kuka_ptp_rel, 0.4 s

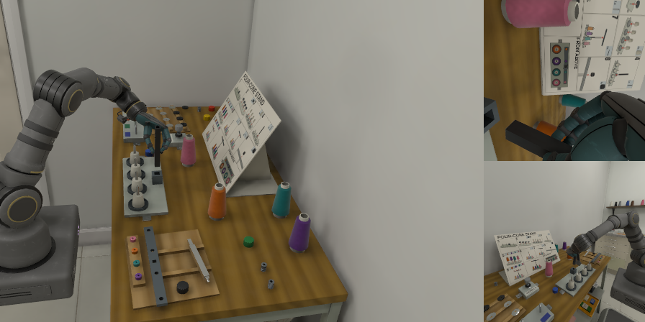R joints -34 28 29 90 -67 92 60, 406 241 131, 1 -73 -68, 100 2 -1, 12, tips 13 26 104, 18 50 105, 3 50 105. Torso joints 383. Base. Camera 314 -892 780, 26 82 -51, 97 -24 10

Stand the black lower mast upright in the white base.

PTP_REL {A1 -3.01, A2 5.48, A3 -1.44, A4 -3.54, A5 -2.11, A6 3.56, A7 0.05}
GRIP(0.0)
